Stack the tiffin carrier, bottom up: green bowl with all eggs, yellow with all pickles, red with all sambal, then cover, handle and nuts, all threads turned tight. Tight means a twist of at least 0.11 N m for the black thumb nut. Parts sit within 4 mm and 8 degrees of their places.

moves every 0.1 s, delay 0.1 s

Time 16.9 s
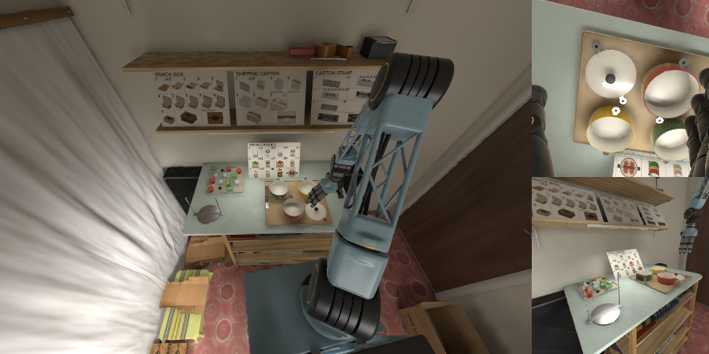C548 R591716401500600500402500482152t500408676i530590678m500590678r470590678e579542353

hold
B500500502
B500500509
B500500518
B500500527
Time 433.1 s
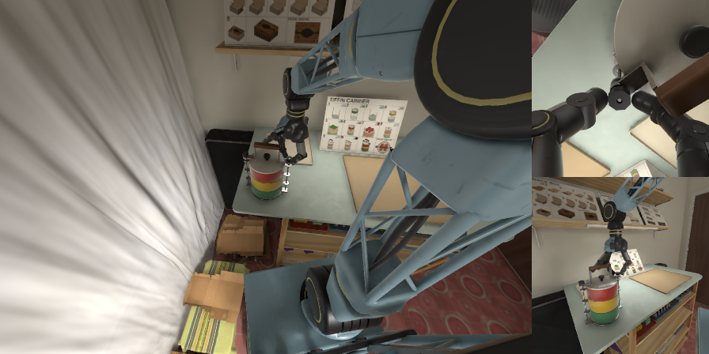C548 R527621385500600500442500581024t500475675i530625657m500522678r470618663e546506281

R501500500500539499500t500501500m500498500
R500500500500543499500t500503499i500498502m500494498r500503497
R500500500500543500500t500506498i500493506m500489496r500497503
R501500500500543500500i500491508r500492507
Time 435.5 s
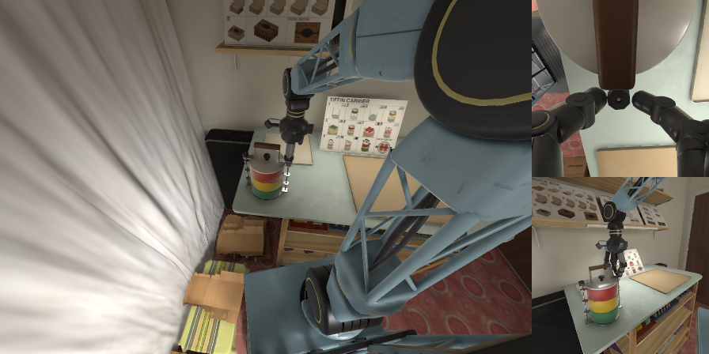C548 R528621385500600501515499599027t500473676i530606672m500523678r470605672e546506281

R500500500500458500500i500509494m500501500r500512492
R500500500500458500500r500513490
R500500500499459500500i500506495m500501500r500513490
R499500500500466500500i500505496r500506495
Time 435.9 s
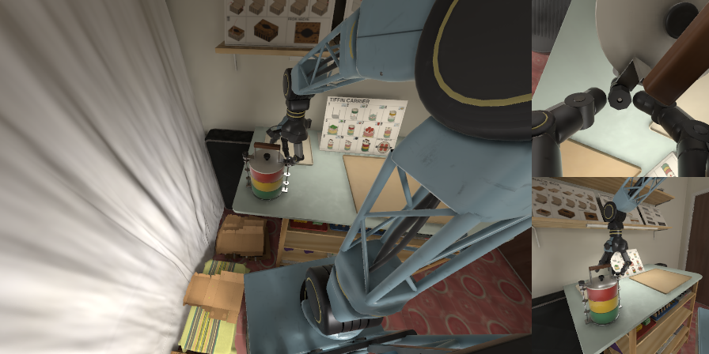C548 R528622385500600501456499590028t500473675i530613667m500524678r470617664e546506280

R499500500500482500500i500505496r500507493
Ri500513489r500505496
Ri500512490r500505496
hold
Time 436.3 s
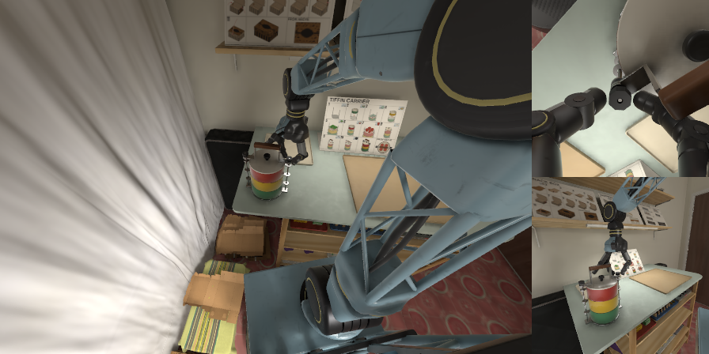C548 R527621385500600500436500577029t500473675i530619662m500524678r470620661e546506280

R501500500500502500500t500502500i500504496m500497500
R500500501500506500500t500504500m500495500
R500500501500515500500
R500500500500529500500t500504501m500496500
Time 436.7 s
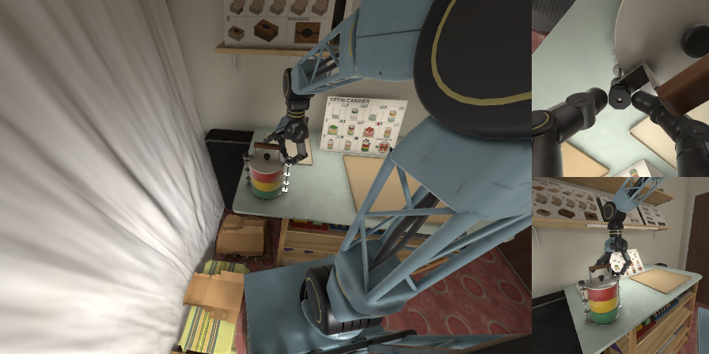C548 R527622385500600500444500583023t500475675i530624657m500521678r470625657e546506281

R500500500500539500500t500500501m500498499
R500500500500543500500t500503499i500497503m500494498r500497503
R500500500500543500500t500506497i500493506m500489496r500493506
R500500500500543500500t500507497i500493506r500493506
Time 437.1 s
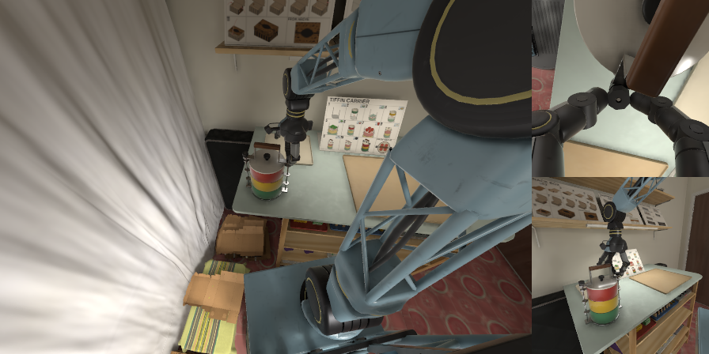C548 R528622385500600500500500600021t500475676i530622659m500519678r470622659e546506281

R500500500500543500500t500508497i500492506m500489496r500492506
R500499500500543500500i500492506r500492506
R500499500500543500500i500492506r500492506
R500499501500543500500i500492505r500492505
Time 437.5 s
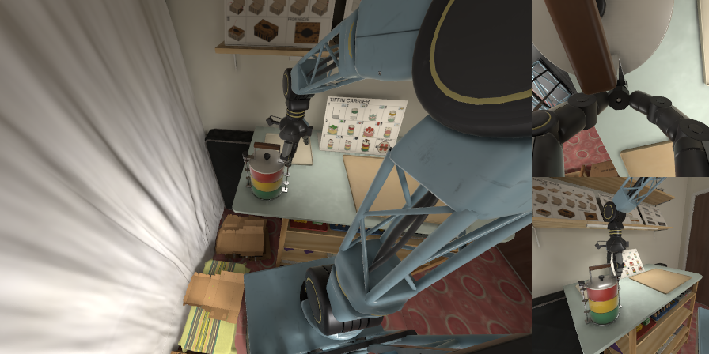C548 R528622385500600500552500585020t500476675i530614666m500519678r470614666e546506281

R500499501500543500500i500492505r500492505
R500499501501533500500i500492505r500492505
R500499501501516500500i500492505r500492505
Ri500492504
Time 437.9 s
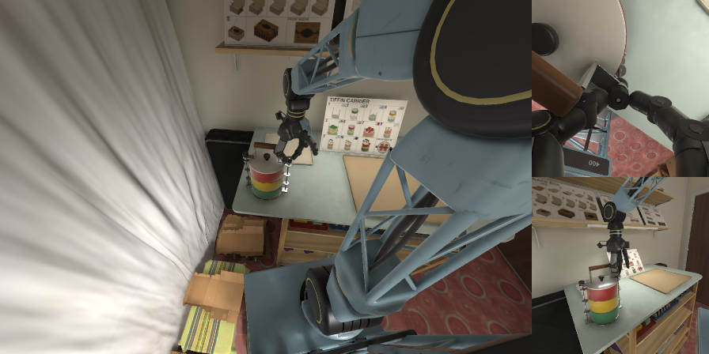C548 R528622385500600500588500548020t500475676i530604672m500519678r470604672e546506281

hold
Rm500490497
R500499502500498500500t500504499i500501500m500495499r500500499
R500499502500494500500t500499500i500503499m500499500r500501499
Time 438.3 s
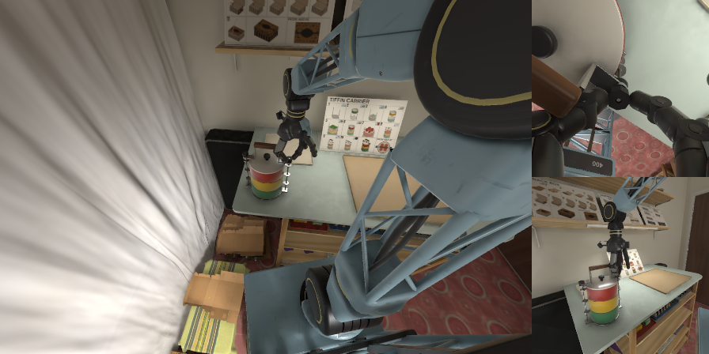C548 R528622385500600500588500548021t500475676i530598675m500519678r470599675e546506281

R500500502500483500500m500501500
R499500502500469500500t500499500
R499500501500460500500m500501500
R500500500500457500500t500499500m500502500
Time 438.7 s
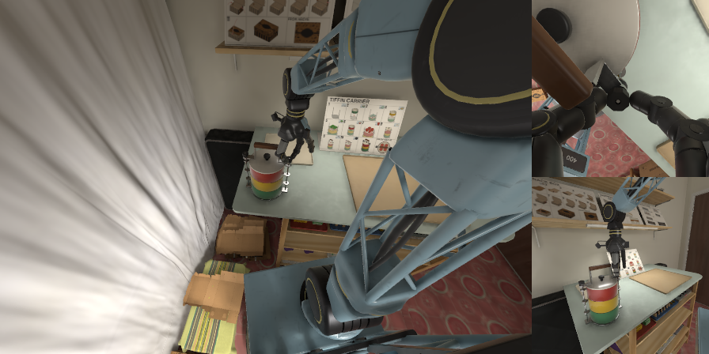C548 R527622385500600500569500572023t500474676i530600674m500520678r470601674e546506281

R501500499500457500500t500498500
R500500500500457500500
R500500500500464500500
R500499500500479500500t500500499i500509494m500502500r500509495
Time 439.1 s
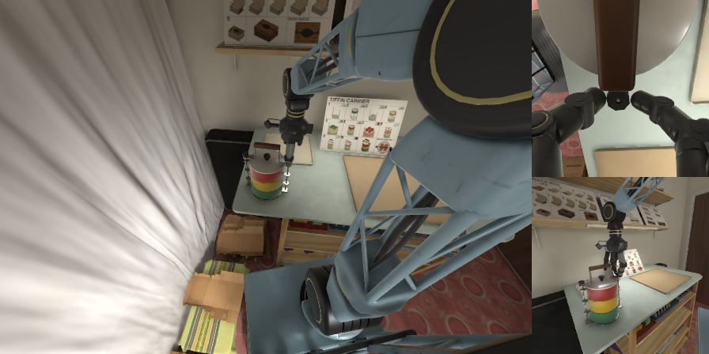C548 R527622385500600500514500599027t500472676i530600674m500522678r470601674e546506281

Rt500501500i500515490m500503500r500516490
Ri500516489r500516489
Ri500514490r500513490
Rt500502500i500512491m500497500r500511491
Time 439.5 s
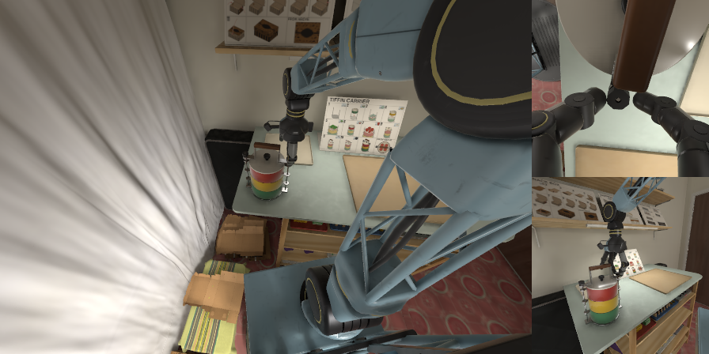C548 R527621385500600500503500600029t500473676i530615665m500524678r470616664e546506281

Rt500505500m500495500
Rm500495500
Rt500499500m500495500
Rt500499500m500495500
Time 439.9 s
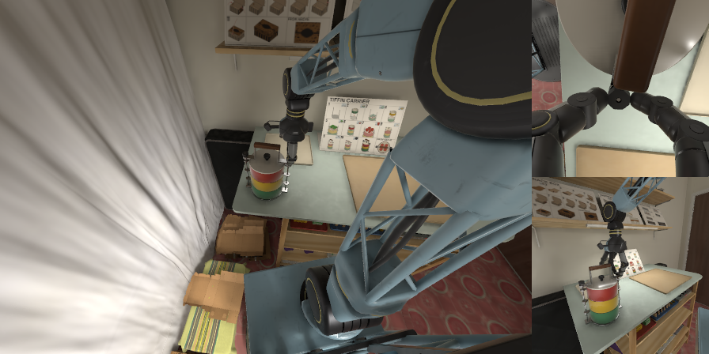C548 R527621385500600500503500600022t500474676i530625657m500519679r470625657e546506281

Rt500503499m500496499
Rt500511497i500497502m500487495r500496503
Rt500518494i500493506m500478490r500493506
R500501500499505500500t500520492i500493506m500474487r500493506
R500501500499517501500i500492506m500474488r500492506
R501501500500527501500t500519493i500492506r500492506
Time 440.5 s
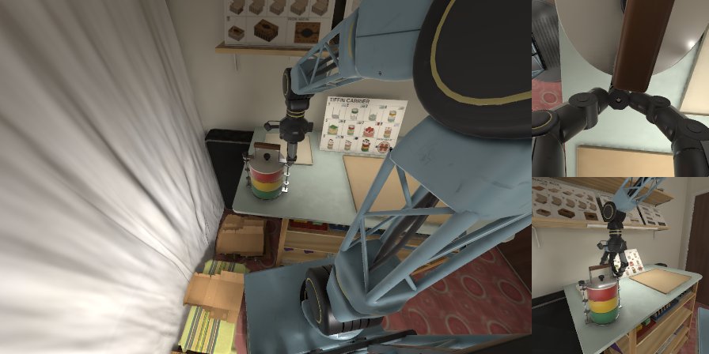C548 R527621385500600500506500600018t500477676i530619662m500518678r470619662e546506281

R501500500500532500500i500492506r500492506
R500500500500533500500i500492505r500492505
R500501500500533500500i500492505r500492505
R501501500500528500500i500492505m500473488r500492505
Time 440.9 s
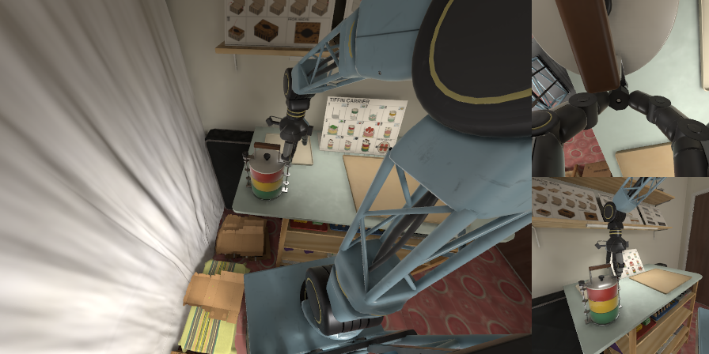C548 R528622385499600500551500586019t500476676i530608670m500519678r470608670e546506281

R499501501500517500500i500492504r500492504
hold
hold
Rt500516494i500497501m500477490r500497501
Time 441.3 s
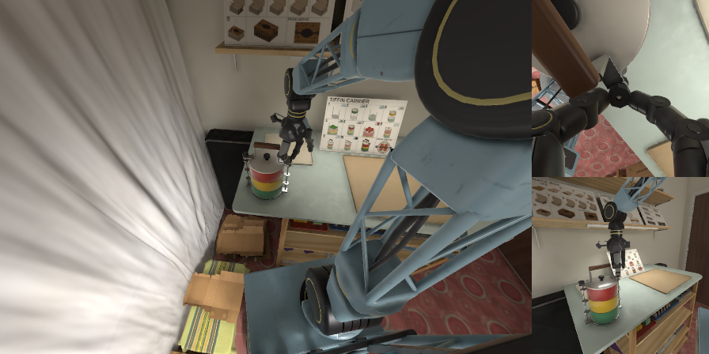C548 R528622385500600500567500574018t500477676i530600674m500518678r470599674e546506281

R497500503500500500500t500507498i500500501m500490497r500500501
Rt500499500i500502499m500500501r500502499
Ri500502499m500501500r500502499
R498501502
R500501501t500500499m500500499
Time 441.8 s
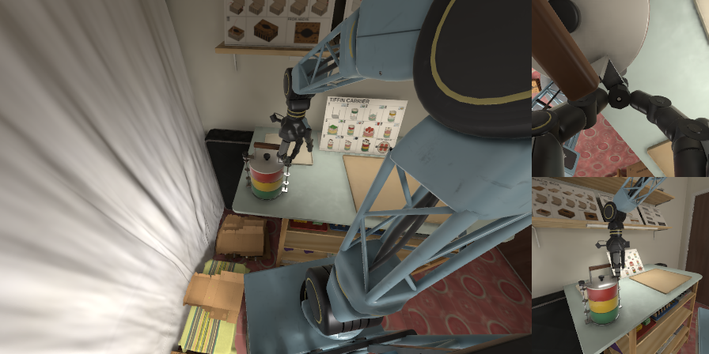C548 R528621385500600500567500574022t500474676i530599674m500520679r470599674e546506281

Rt500498499m500501499
Rt500494499i500506497m500507499r500506497
Rt500490500i500515491m500512500r500515491
Rt500488500i500516490m500513500r500516490
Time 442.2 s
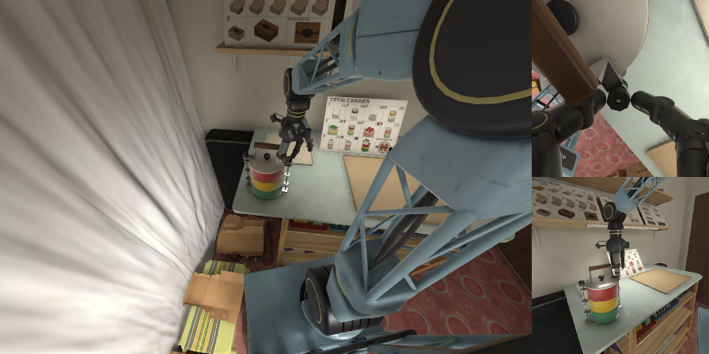C548 R528622385500600500567500574033t500469675i530606671m500526678r470606671e546506281

Ri500515489m500510500r500515489
Rt500496500i500511491m500505500r500511491
Ri500508493r500508493
R500495500i500505496r500505496
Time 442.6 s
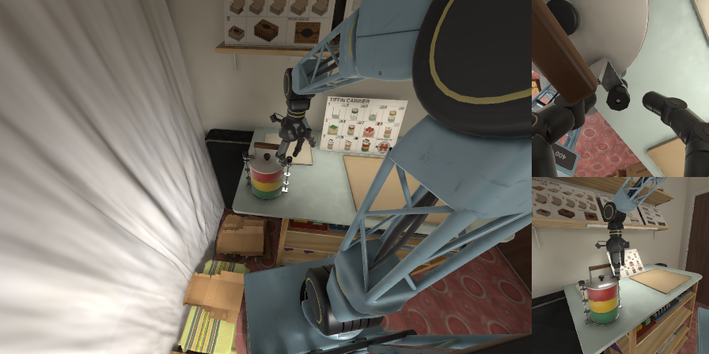C548 R528622385500600500567500574050t500462676i530622659m500535678r470622659e546506281

R500489500r500503498
R500482500i500501499
R500477500
R501468498
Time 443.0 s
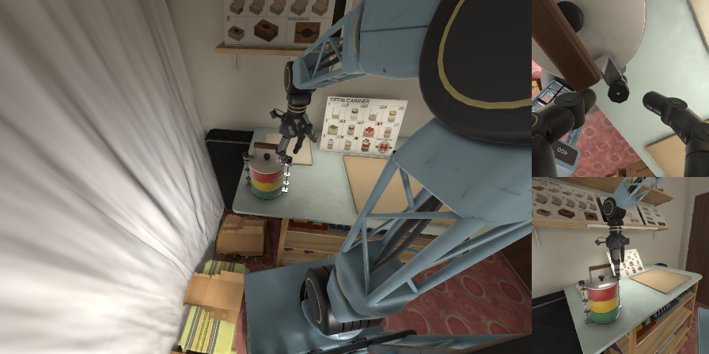C548 R528616385500600500567500574050t500462676i530624657m500535678r470625657e546506279

R501458495
R502451487
R504449478
R505454470
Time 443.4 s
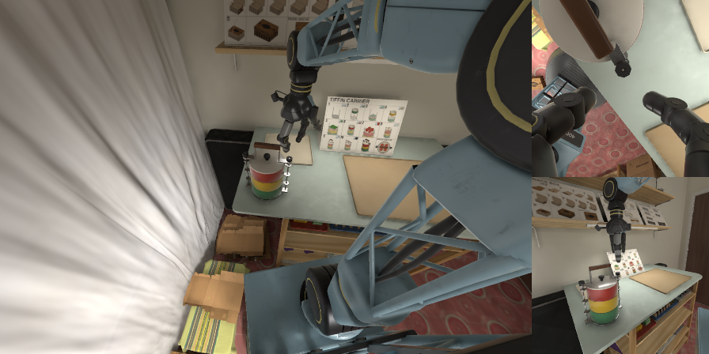C548 R528599381499600500567500574050t500462676i530624657m500535678r470625657e548505271

R506461467
R506473472
R505484480499501500500
R503494489
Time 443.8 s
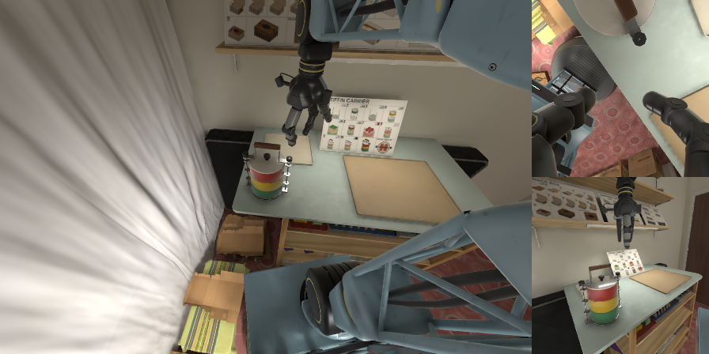C548 R531584369499600501568500574050t500462676i530624657m500535678r470625657e550506255

hold
R500500499
hold
hold
